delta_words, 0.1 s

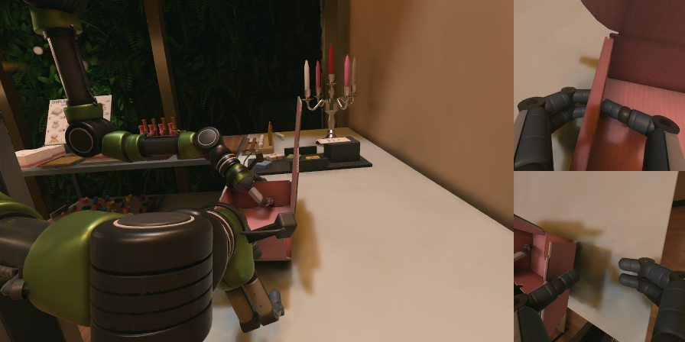R -13 260 321, 33 80 50, 18 47 -87, 49, tips 0 -34 130, 12 32 131, -12 33 131. L 21 314 684, 71 71 6, 3 5 -100, 8, tips 0 10 125, 12 -14 128, -12 -15 129. Base. Camera 331, -3 31 95, 100 8 0

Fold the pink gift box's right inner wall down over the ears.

R right 2 up 6 away 47 tipaway 7 ccw 3 open 1t500500500i500500500m500501500 L right 0 tipaway 0 close 2t500499499i500501500m500502500 B500500500
